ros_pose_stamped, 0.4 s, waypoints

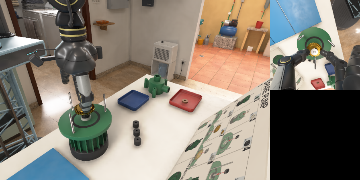R 620 -79 189, -1 0 -100, -74 67 1, 33, tips 0 -29 176, 30 122 159, 0 27 178, -30 125 157. Base. Camera 896 -412 467, -29 81 -51, 94 35 3
pose: {position: {x: 0.6199, y: -0.0795, z: 0.1889}, orientation: {x: 0.407, y: -0.913, z: -0.004, w: 0.003}}
gripper: {position: 0.0333}
thumb: {thumb_x: 0.0000, thumb_y: -0.0295, thumb_z: 0.1757}
index: {index_x: 0.0303, index_y: 0.1224, index_z: 0.1591}
middle: {middle_x: 0.0000, middle_y: 0.0271, middle_z: 0.1782}
ring: {ring_x: -0.0303, ring_y: 0.1247, ring_z: 0.1570}
base: {forward: 0.0000, left: 0.0000, turn_left: 0.000}

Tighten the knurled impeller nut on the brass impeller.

pose: {position: {x: 0.6198, y: -0.0795, z: 0.1890}, orientation: {x: 0.406, y: -0.914, z: -0.004, w: 0.003}}
gripper: {position: 0.0235}
thumb: {thumb_x: 0.0000, thumb_y: -0.0266, thumb_z: 0.1757}
index: {index_x: 0.0303, index_y: 0.1249, index_z: 0.1567}
middle: {middle_x: 0.0000, middle_y: 0.0205, middle_z: 0.1782}
ring: {ring_x: -0.0303, ring_y: 0.1247, ring_z: 0.1571}
base: {forward: 0.0000, left: -0.0001, turn_left: 0.000}
